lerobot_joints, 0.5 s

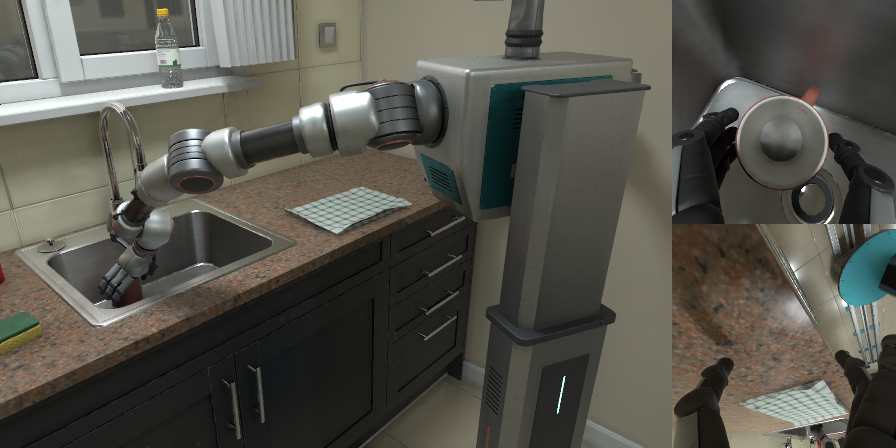R joints 81 43 -97 99 95 -61 -122, 610 -183 208, 0 37 -93, -100 7 3, 118, tips 0 -69 145, 23 102 129, 0 67 147, -23 102 130. L joints 63 67 -109 46 -89 20 -54, 555 778 67, 42 39 -82, 68 -73 0, 101, tips 0 60 145, 23 -59 147, 0 -59 147, -23 -58 147. Torso joints 780. Base. Camera -783 679 750, 86 -32 -39, -35 -94 -2
{"right_j1.pos": 81.2, "right_j2.pos": 42.6, "right_j3.pos": -96.8, "right_j4.pos": 99.2, "right_j5.pos": 94.8, "right_j6.pos": -60.5, "right_j7.pos": -122.5, "right_grip.pos": 94, "right_thumb_x.pos": 0.0, "right_thumb_y.pos": -68.9, "right_thumb_z.pos": 145.0, "right_index_x.pos": 23.0, "right_index_y.pos": 102.1, "right_index_z.pos": 129.4, "right_middle_x.pos": 0.0, "right_middle_y.pos": 67.2, "right_middle_z.pos": 147.1, "right_ring_x.pos": -23.0, "right_ring_y.pos": 101.6, "right_ring_z.pos": 130.2, "left_j1.pos": 63.2, "left_j2.pos": 66.9, "left_j3.pos": -108.9, "left_j4.pos": 45.6, "left_j5.pos": -89.4, "left_j6.pos": 20.1, "left_j7.pos": -53.8, "left_grip.pos": 80, "left_thumb_x.pos": 0.0, "left_thumb_y.pos": 59.5, "left_thumb_z.pos": 145.3, "left_index_x.pos": 23.0, "left_index_y.pos": -58.9, "left_index_z.pos": 146.9, "left_middle_x.pos": 0.0, "left_middle_y.pos": -59.2, "left_middle_z.pos": 146.8, "left_ring_x.pos": -23.0, "left_ring_y.pos": -57.9, "left_ring_z.pos": 146.6, "t1.pos": 780.2, "forward.pos": 0.0, "left.pos": 0.0, "turn_left.pos": 0.0}

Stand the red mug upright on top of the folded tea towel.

{"right_j1.pos": 81.2, "right_j2.pos": 42.7, "right_j3.pos": -96.8, "right_j4.pos": 99.3, "right_j5.pos": 94.8, "right_j6.pos": -60.5, "right_j7.pos": -122.5, "right_grip.pos": 94, "right_thumb_x.pos": 0.0, "right_thumb_y.pos": -68.8, "right_thumb_z.pos": 145.1, "right_index_x.pos": 23.0, "right_index_y.pos": 102.4, "right_index_z.pos": 129.2, "right_middle_x.pos": 0.0, "right_middle_y.pos": 67.1, "right_middle_z.pos": 147.2, "right_ring_x.pos": -23.0, "right_ring_y.pos": 102.6, "right_ring_z.pos": 129.6, "left_j1.pos": 63.3, "left_j2.pos": 66.9, "left_j3.pos": -108.9, "left_j4.pos": 45.7, "left_j5.pos": -89.4, "left_j6.pos": 20.1, "left_j7.pos": -53.7, "left_grip.pos": 70, "left_thumb_x.pos": 0.0, "left_thumb_y.pos": 55.1, "left_thumb_z.pos": 145.4, "left_index_x.pos": 23.0, "left_index_y.pos": -50.8, "left_index_z.pos": 146.9, "left_middle_x.pos": 0.0, "left_middle_y.pos": -49.6, "left_middle_z.pos": 146.7, "left_ring_x.pos": -23.0, "left_ring_y.pos": -47.7, "left_ring_z.pos": 146.6, "t1.pos": 780.2, "forward.pos": -0.1, "left.pos": 0.0, "turn_left.pos": 0.0}
